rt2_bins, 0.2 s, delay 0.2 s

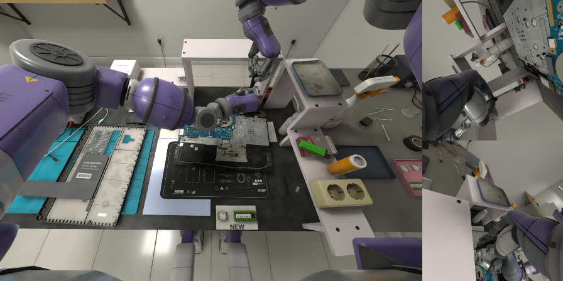R 545 -137 205, -11 12 -99, -64 -77 -2, 6, tips 15 37 124, 24 56 126, 6 59 125, -10 40 63. L 550 -140 141, 93 -34 -10, 33 94 -7, 0, tips 17 -39 106, 19 -55 109, 7 -45 63, -10 -44 55. Base. Head 0 63. Camera 164 0 502, 45 0 -89, 0 -100 0

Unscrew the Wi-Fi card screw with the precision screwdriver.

0 128 128 125 128 128 128 255 128 129 128 128 128 128 128 127 128 128 128 127 128 128 127 128 128 128 255 128 128 128 128 128 128 128 128 128 128 128 128 128 128 128 128 128
